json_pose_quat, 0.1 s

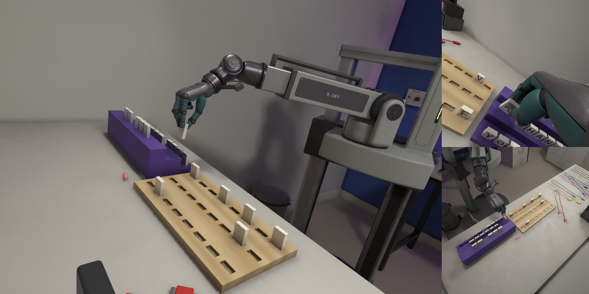R 572 -417 973, 23 0 -97, 92 -33 22, 5, tips 15 37 121, 23 57 122, 6 57 123, -8 28 65, -17 31 57. Base. Camera 1192 92 1200, -81 -49 -33, -56 81 17
{"arm": {"position": [0.572, -0.417, 0.973], "rotation": [0.070, 0.810, 0.575, 0.094], "gripper": 0.005, "thumb": [0.015, 0.037, 0.121], "index": [0.023, 0.057, 0.122], "middle": [0.006, 0.057, 0.123], "ring": [-0.008, 0.028, 0.065], "little": [-0.017, 0.031, 0.057]}, "base": [0.000, 0.000, 0.000]}

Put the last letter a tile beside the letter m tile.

{"arm": {"position": [0.544, -0.474, 0.975], "rotation": [0.082, 0.810, 0.570, 0.109], "gripper": 0.000, "thumb": [0.017, 0.054, 0.114], "index": [0.022, 0.049, 0.119], "middle": [0.005, 0.048, 0.119], "ring": [-0.008, 0.028, 0.064], "little": [-0.016, 0.031, 0.058]}}
